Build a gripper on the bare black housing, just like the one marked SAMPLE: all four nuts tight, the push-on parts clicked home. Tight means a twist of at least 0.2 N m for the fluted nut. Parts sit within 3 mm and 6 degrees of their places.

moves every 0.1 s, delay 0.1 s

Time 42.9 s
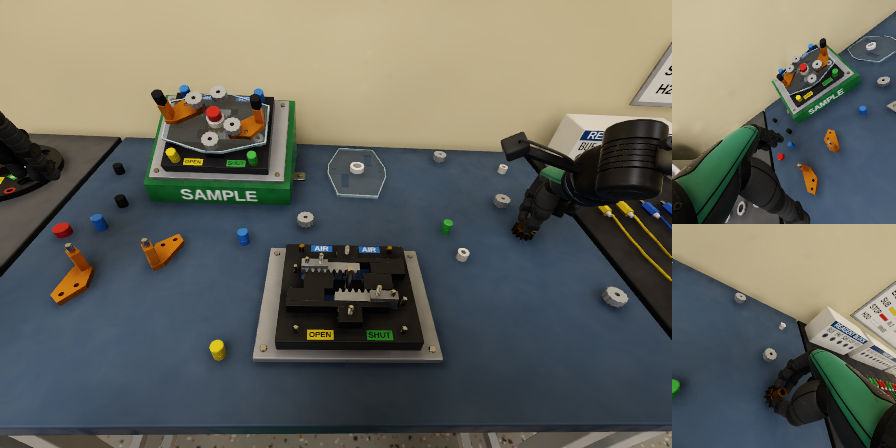C543 R581586344501600506543494590011t515534625i524560625m506560625r490540566l479539560e607492258 L421554311500600500509500400096t515512623i521394624m504394625r487393622l472396602e376548229 E484532

Rt500504499i499499500m500499500
Rt501509497i499497499m500496498r500500498l500500498
Ri499499499r500500497l501500497
Rt501506498m500497499r500500497e510513496
R501499500t500507498i499497499m500497499r500500497l501501497e520528493
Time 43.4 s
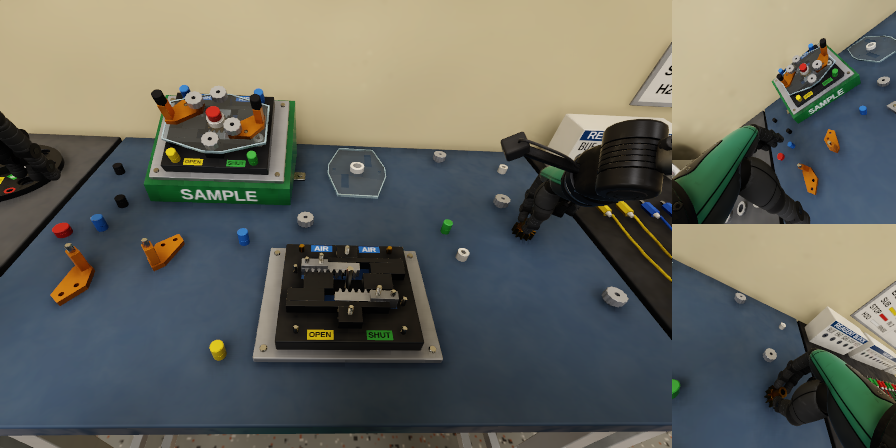C543 R581586344501600506543494590008t515536624i524559625m506560625r490540564l479539558e607492258 L421554311500600500509500400096t515512623i521394624m504394625r487393622l472396602e376548229 E484532

Rt500508497i499495498m500496498r500500497e524537491
R502500499500501500500r500500497l500500498e521538492
Rm500495498r500500497l500500498e517537493
Rl500500498e513533494
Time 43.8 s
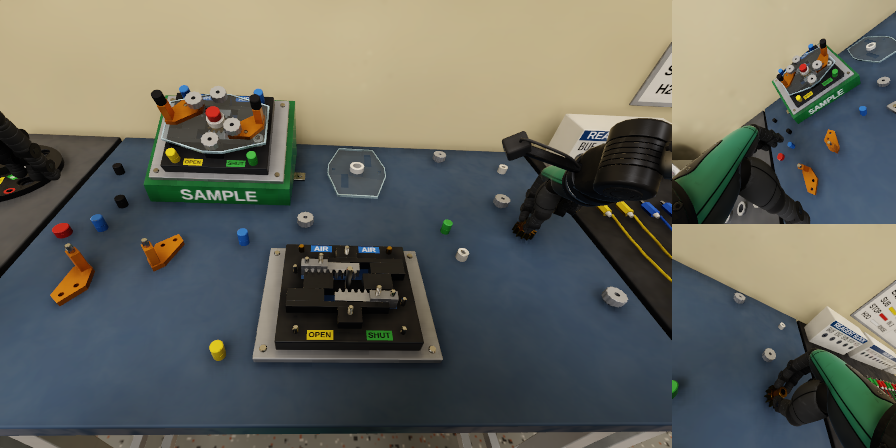C543 R581586344500600506544494590008t515536624i523559625m506560625r490540561l479540555e616505255 L421554311500600500509500400096t515512623i521394624m504394625r487393622l472396602e376548229 E484532

Rr500501497l500501498e509529497
Re508526496
R501500499e506521496
Rr500501499l500501499e504517497
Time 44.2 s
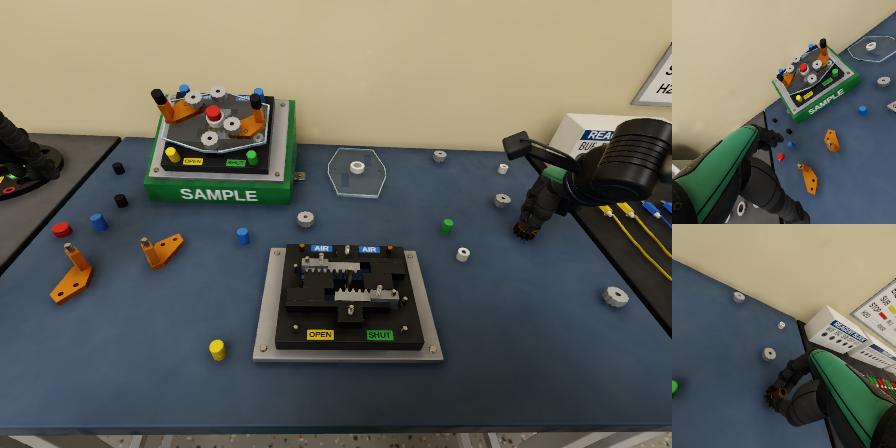C543 R581586344501600506544494590008t515536624i523559625m506560625r490541558l478540552e620517252 L421554311500600500509500400096t515512623i521394624m504394625r487393622l472396602e376548229 E484532

R501500499499500500500e503515498
Re502514499
Rr499501499l500501499e501512500
Re502511498
